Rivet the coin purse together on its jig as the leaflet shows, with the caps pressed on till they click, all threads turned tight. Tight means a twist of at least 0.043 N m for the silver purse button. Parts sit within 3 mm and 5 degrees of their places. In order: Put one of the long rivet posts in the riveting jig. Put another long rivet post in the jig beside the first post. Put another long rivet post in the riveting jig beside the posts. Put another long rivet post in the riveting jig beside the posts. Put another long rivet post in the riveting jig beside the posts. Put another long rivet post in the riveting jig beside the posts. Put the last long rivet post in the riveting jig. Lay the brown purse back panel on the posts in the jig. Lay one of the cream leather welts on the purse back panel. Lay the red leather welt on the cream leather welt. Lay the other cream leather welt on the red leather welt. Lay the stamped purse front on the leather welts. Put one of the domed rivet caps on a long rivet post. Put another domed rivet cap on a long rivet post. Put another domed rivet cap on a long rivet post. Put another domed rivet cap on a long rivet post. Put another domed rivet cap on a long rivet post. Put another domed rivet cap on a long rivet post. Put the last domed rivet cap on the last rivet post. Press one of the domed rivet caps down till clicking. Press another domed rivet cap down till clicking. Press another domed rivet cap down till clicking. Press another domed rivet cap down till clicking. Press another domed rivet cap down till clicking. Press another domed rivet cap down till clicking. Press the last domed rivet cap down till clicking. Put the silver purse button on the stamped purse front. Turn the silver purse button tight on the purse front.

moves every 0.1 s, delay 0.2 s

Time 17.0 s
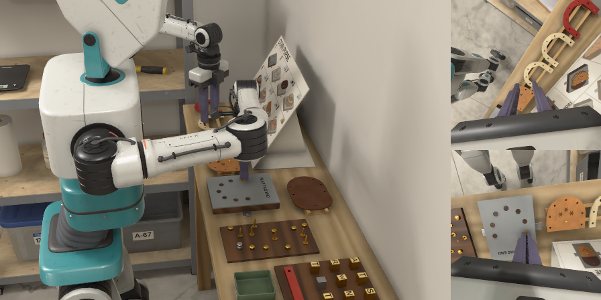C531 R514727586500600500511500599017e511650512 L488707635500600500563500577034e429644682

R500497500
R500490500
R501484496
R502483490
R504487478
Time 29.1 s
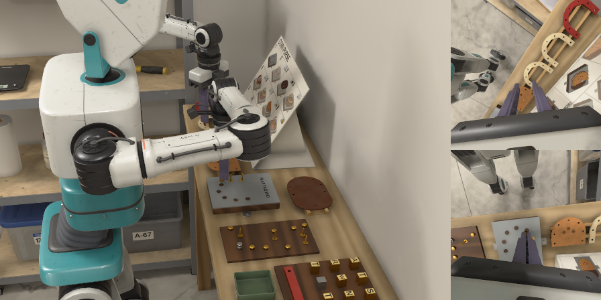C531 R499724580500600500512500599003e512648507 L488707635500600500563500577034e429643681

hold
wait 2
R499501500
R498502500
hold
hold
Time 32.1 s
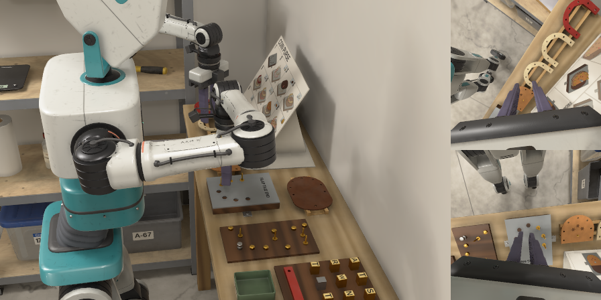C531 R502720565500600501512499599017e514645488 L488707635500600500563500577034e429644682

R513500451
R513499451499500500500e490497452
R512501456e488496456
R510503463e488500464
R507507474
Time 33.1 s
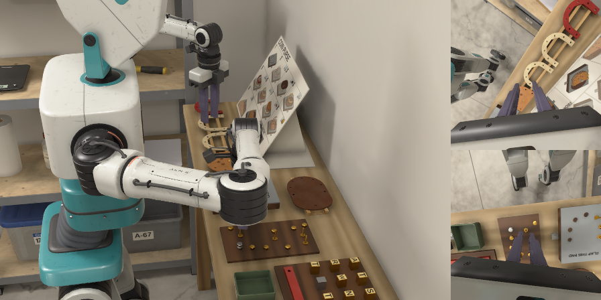C531 R511725529500600500511500599017e507647455 L488707635500600500563500577034e429644682

hold
hold
hold
R500505500
R501511500
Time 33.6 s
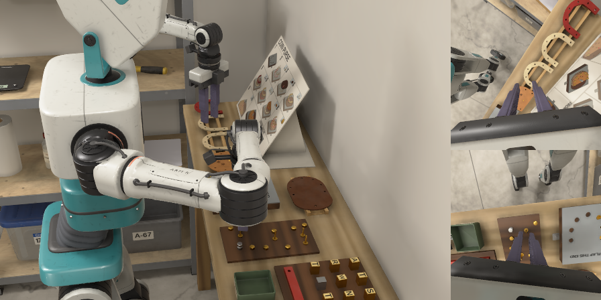C531 R511725529500600500511500599017e507647455 L488707635500600500563500577034e429644681

R501513500
R500511500
R500506500
hold
hold
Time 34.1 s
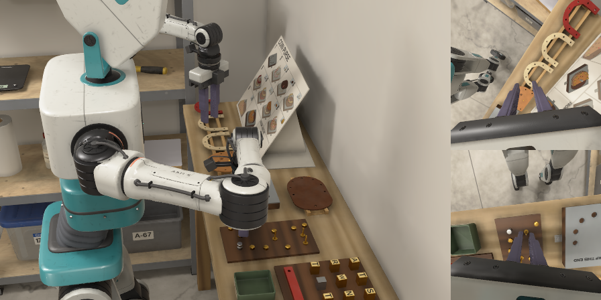C531 R511730529500600500512500599017e507650455 L488707635500600500563500577034e429644681

R500500500500500500483
hold
hold
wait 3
R500499500
R500494500
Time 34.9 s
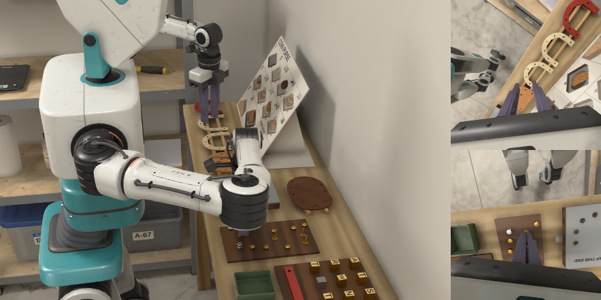C531 R511730529500600500512500599003e507650455 L488707635500600500563500577034e429644682

R499486501
R498478505
R496473512
R491480526
R486490539
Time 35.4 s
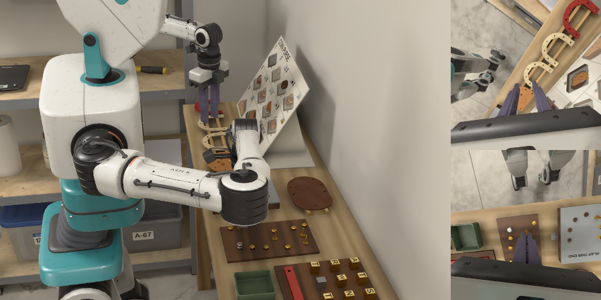C531 R510721532500600500511500599003e508646457 L488707635500600500563500577034e429644681

R483497547e512493550
R482500550e509495553
R482500550
R482500549
R485503543
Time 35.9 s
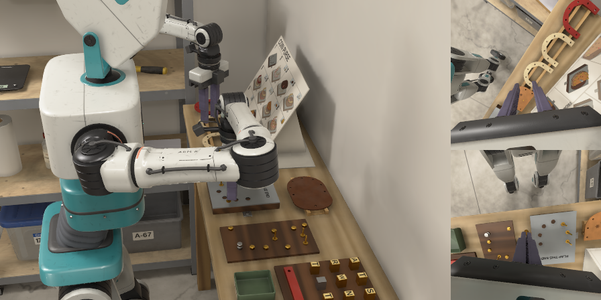C531 R502719556500600499512501599003e514643483 L488707635500600500563500577034e429644681

R488507535
R493512521
R497515509
R499511502
R500505500
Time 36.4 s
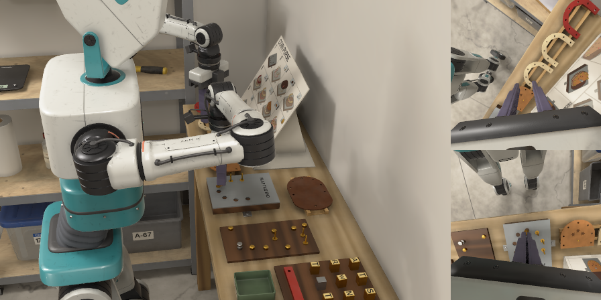C531 R497724572500600500512500599003e513646500 L488707635500600500563500577034e429644681

hold
hold
hold
R501502499
R502503499
R501503500
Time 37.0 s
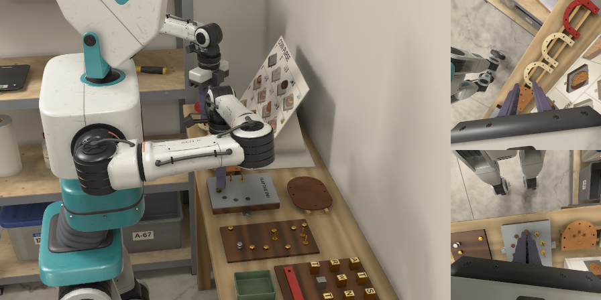C531 R497725572500600500512500599003e513647499 L488707635500600500563500577034e429644682

hold
R500502500
R500503500
R500504500
R500504500
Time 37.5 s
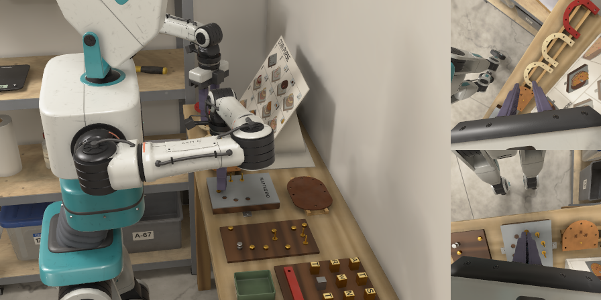C531 R498726572500600500512500599003e514648499 L488707635500600500563500577034e429644682

hold
hold
R500500500
hold
hold
hold
R500500500500500500514
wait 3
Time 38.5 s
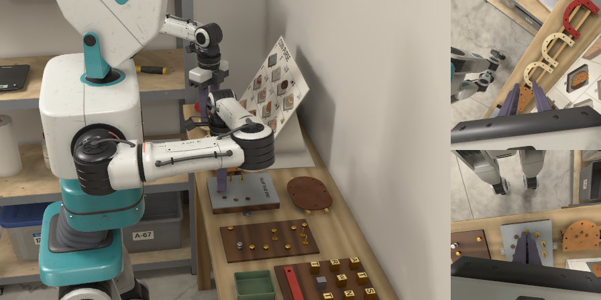C531 R498727572500600500512500599004e514648499 L488707635500600500563500577034e429644682

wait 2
R500498500
R500493500
R501488499
R506484496
R514485489
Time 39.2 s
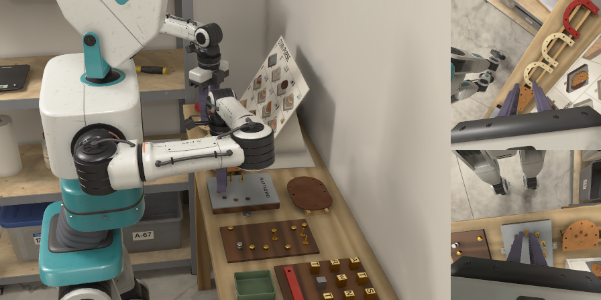C531 R498725572500600500512500599017e513647499 L488707635500600500563500577034e429644682

R525491481
R534498474
R540500470
R542500468
R542500468
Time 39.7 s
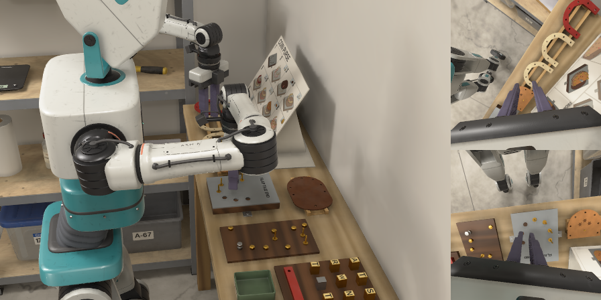C531 R510720562500600500512500599017e514646486 L488707635500600500563500577034e429644682

R542501468
R542500468
R542500468
R542500469
R540501471
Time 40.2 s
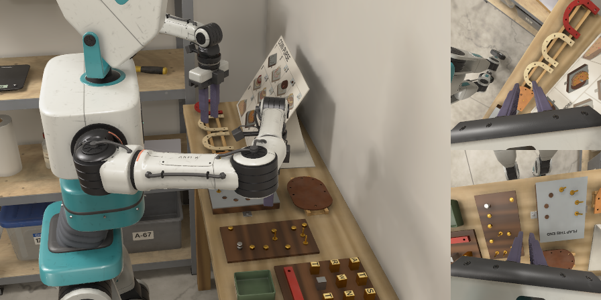C531 R532720544500600500511500599017e512647471 L488707635500600500563500577034e429644682

R535502474
R526505480
R515511489
R506513496
R502509499
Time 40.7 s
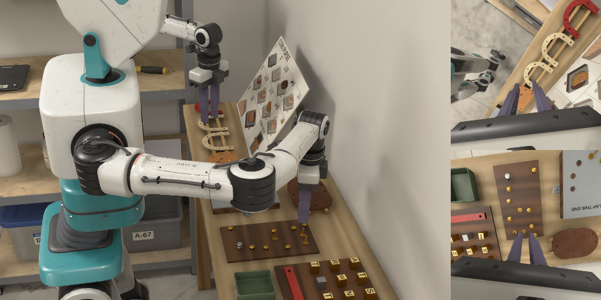C531 R550722530500600500511500599017e511649466 L488707635500600500563500577034e429644682

hold
hold
R499506500
R499511500e500502500
R500513499e500503500
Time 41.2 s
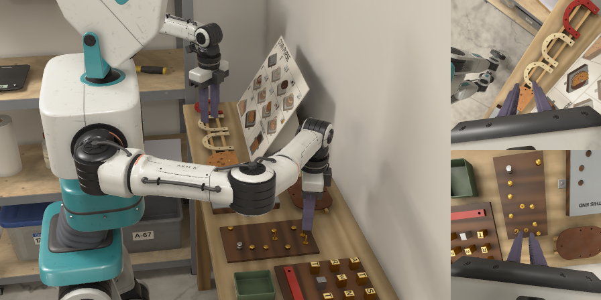C531 R551725530500600500512500599017e511651466 L488707635500600500563500577034e429644681

R500510500e500503500
R500507500
hold
R500500500
R500499500500500500483
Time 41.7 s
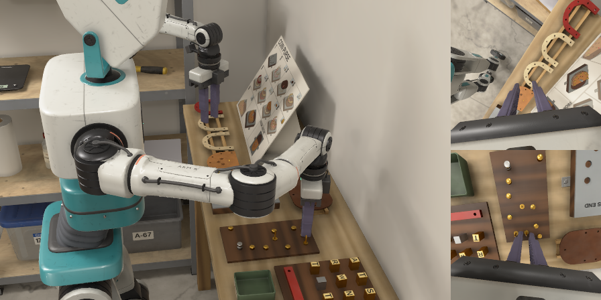C531 R551730529500600500512500599017e512652466 L488707635500600500563500577034e429644682

hold
R500500500
hold
hold
hold
R500499500
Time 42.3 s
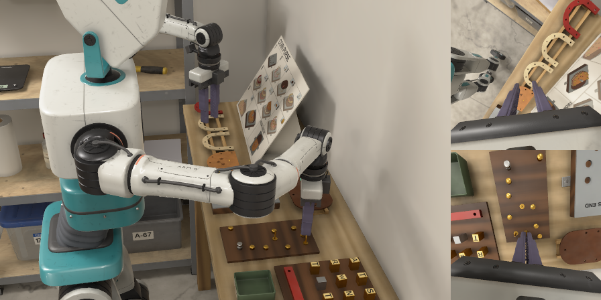C531 R551730529500600500512500599003e512652466 L488707635500600500563500577034e429644682

R500493500
R499485501
R494477504
R487473509
R475480517
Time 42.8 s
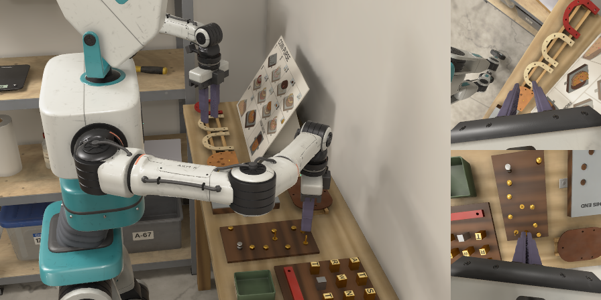C531 R550724530500600500512500599003e511649466 L488707635500600500563500577034e429644682

R463491525
R456498530
R454500531
R453500531
R453500531e503495524
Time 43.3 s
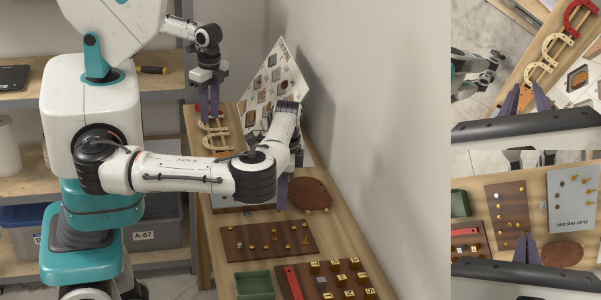C531 R531719544501600499512500599003e512646471 L488707635500600500563500577034e429644682

R454500532e503495529
R455501531e502498531
R460503527e501500528
R467506522e500502524
R479511514
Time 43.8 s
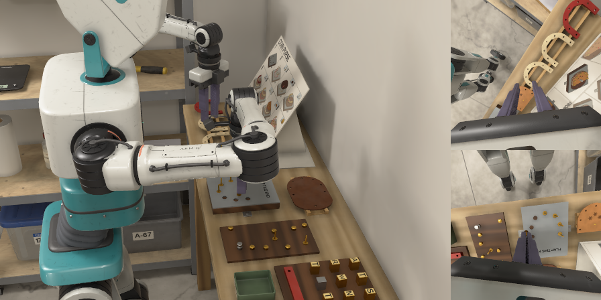C531 R507720561500600499512501599003e514645487 L488707635500600500563500577034e429644681

R491516506
R498512502
R500506500
hold
hold
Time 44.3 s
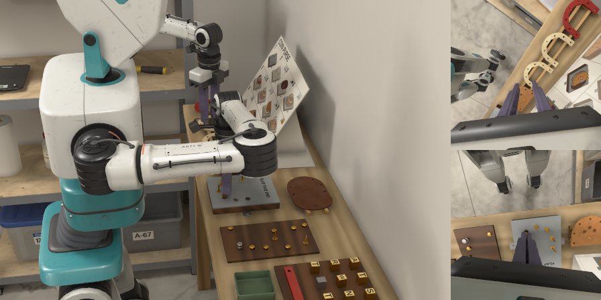C531 R501725565500600500512500599003e514647492 L488707635500600500563500577034e429644681

hold
R500501500
R500502500
R500503500
R500504500
R500504501
R500504501
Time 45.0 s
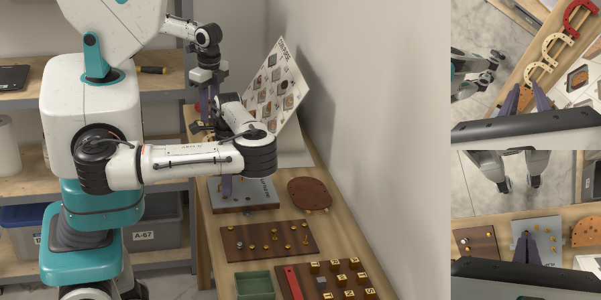C531 R501726565500600500512500599003e514648492 L488707635500600500563500577034e429644682

hold
hold
R500500500
hold
hold
hold
R500500500500500500514
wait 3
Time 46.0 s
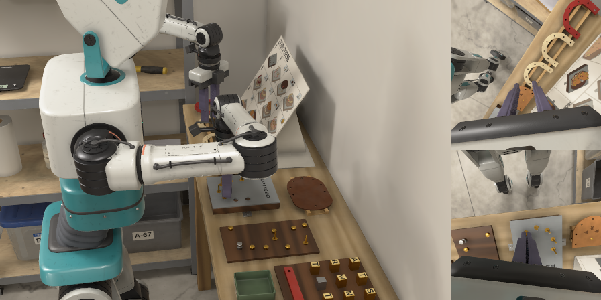C531 R501727565500600500512500599003e514648492 L488707635500600500563500577034e429644682

hold
hold
R500498500
R500492500
R502486497
R506483492
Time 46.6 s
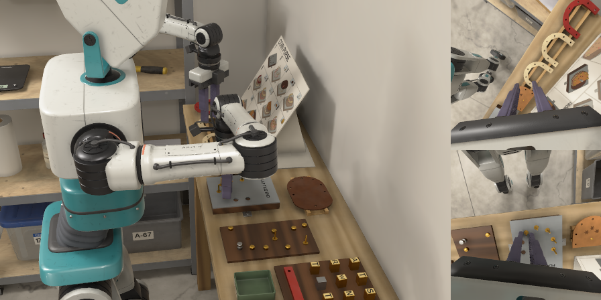C531 R501726565500600500512500599017e514648492 L488707635500600500563500577034e429644682

R514486484
R524493473
R531498464
R535500458
R537500457
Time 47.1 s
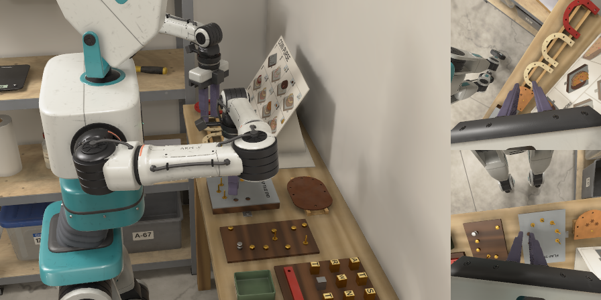C531 R509720556500600500512500599017e514645479 L488707635500600500563500577034e429644682

R537500457
R535501459
R531502464
R524505473e493500481
R514511484
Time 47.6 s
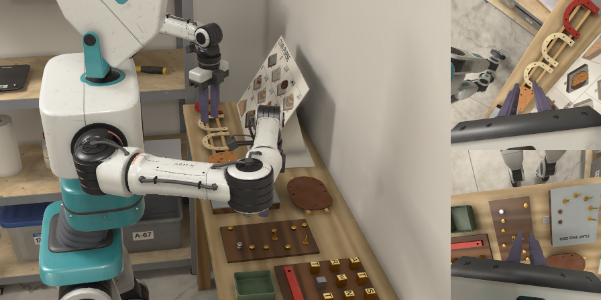C531 R527720533500600500512500599017e509647459 L488707635500600500563500577034e429644682

R506514493
R502510498
R501503500500500499500
R500500501
hold
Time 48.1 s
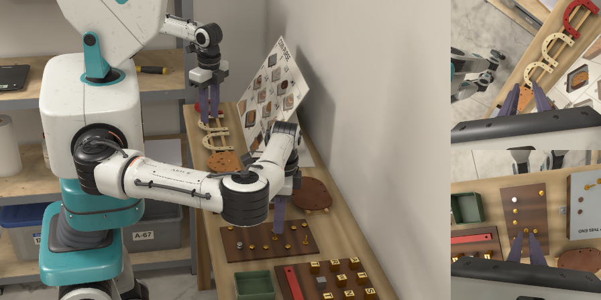C531 R533725526500600500511500599017e508649456 L488707635500600500563500577034e429644682

hold
R500506500
R500511500
R500513500
R500511500
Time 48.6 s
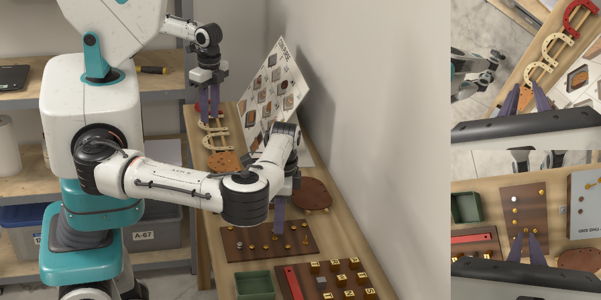C531 R533727526500600500511500599017e508650456 L488707635500600500563500577034e429644682

R500506500
hold
hold
R500500500500500500483
hold
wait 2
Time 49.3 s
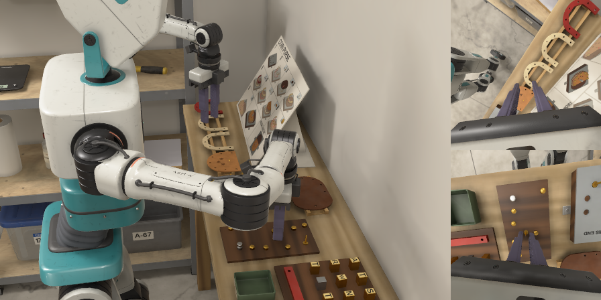C531 R533730526500600500511500599017e508651456 L488707635500600500563500577034e429644682

hold
hold
R500497500
R500491500
R499482502
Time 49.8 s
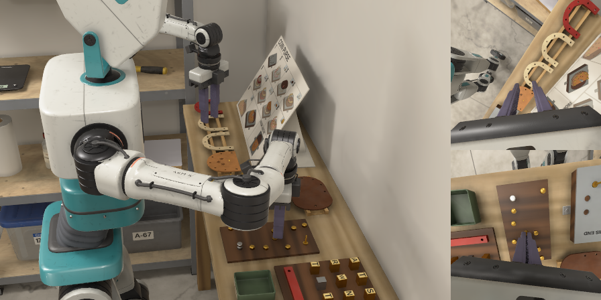C531 R533730526500600500511500599003e508651456 L488707635500600500563500577034e429644682

R496474506
R489475515
R481484527
R475494536
R471499541e509494534
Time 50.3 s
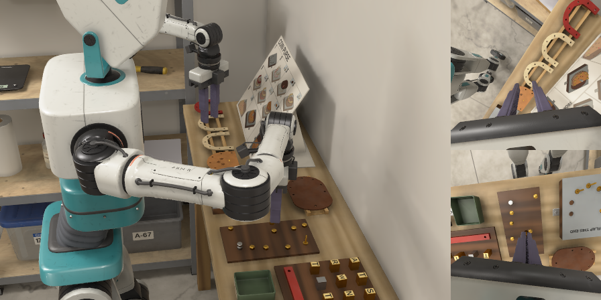C531 R528719533501600500511500599003e509646461 L488707635500600500563500577034e429644682

R470500543
R470500543
R472502539
R477505533
R484509523
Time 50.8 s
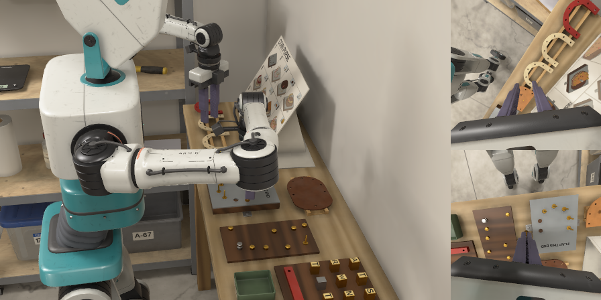C531 R513719556501600499511501599003e514645481 L488707635500600500563500577034e429644681

R492514512
R497514504
R499508500
R500503500
hold
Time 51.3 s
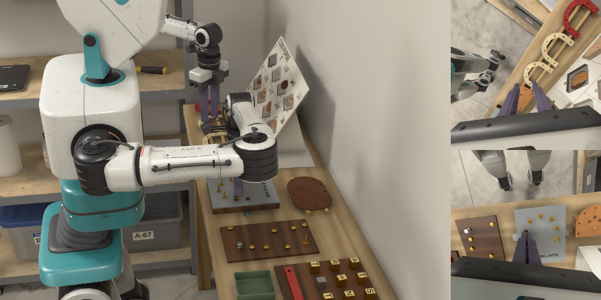C531 R509725562500600500511500599003e514648488 L488707635500600500563500577034e429644681

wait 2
R500501499
R500502499
R501503500
R501504500
R500504500
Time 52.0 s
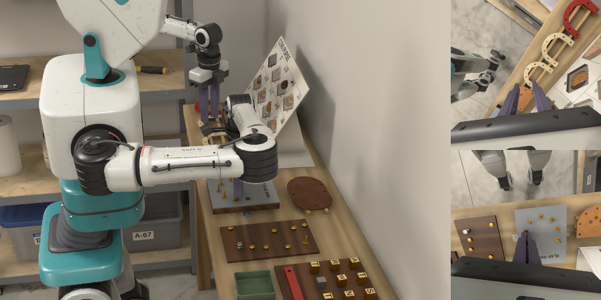C531 R509726562500600500511500599003e514648488 L488707635500600500563500577034e429644681

R499504500
hold
hold
R500501500500500501514
hold
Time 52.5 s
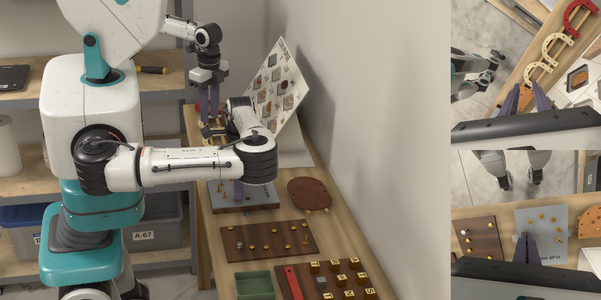C531 R509727562501600500511500599003e514649488 L488707635500600500563500577034e429644681

R500501500500500500500
hold
hold
hold
R500499500
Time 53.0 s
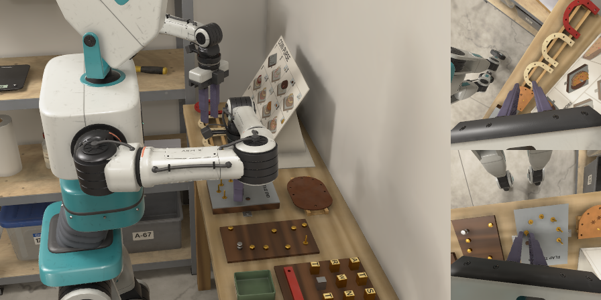C531 R509727562500600500511500599017e514649488 L488707635500600500563500577034e429644681

R500493500
R501487500
R505483496
R511483490
R521490481
R531497472
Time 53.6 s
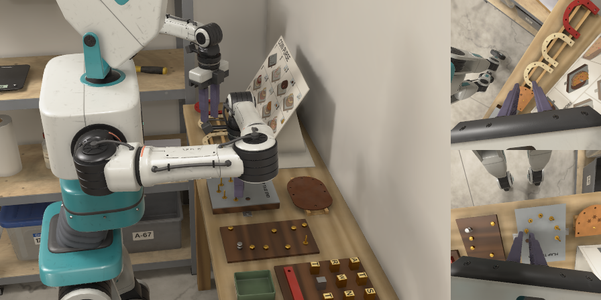C531 R510722561500600500511500599017e514646486 L488707635500600500563500577034e429644681

R538500466
R540500464
R540500464
R540500464e495498477
R541501464
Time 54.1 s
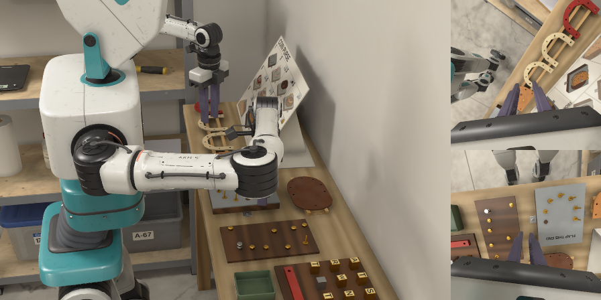C531 R528720544500600500511500599017e512647469 L488707635500600500563500577034e429644682

R540500465
R535502469
R528504475
R517510485
R508514493
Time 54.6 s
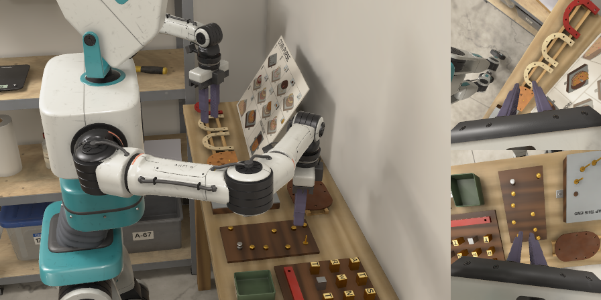C531 R548721526500600500511500599017e510648461 L488707635500600500563500577034e429644682

R503510498
R501504499
R500501500
hold
hold
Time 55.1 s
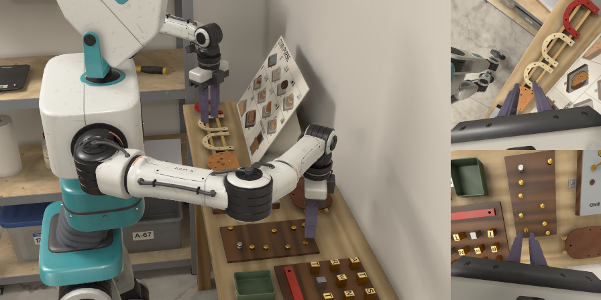C531 R552725522500600500511500599017e510650460 L488707635500600500563500577034e429644682

R500505500
R500511500
R500513499
R500511499
hold
